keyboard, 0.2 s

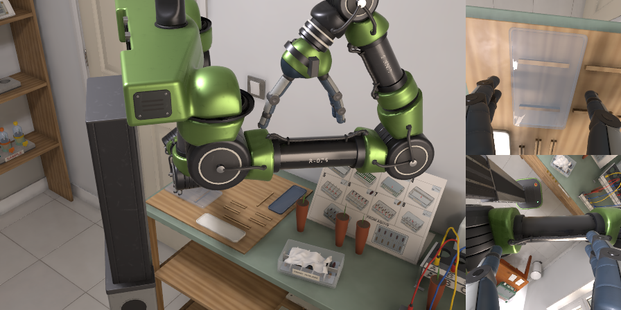R 129 483 894, 0 100 0, 98 0 21, 126, tips 0 -75 146, 12 74 147, -12 74 147. L -170 1223 1731, -1 100 0, 61 1 79, 126, tips 0 75 146, 12 -74 146, -12 -74 146. Base. Camera 2128, 0 54 84, 100 0 0

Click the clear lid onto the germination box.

L> d2 f15 s2
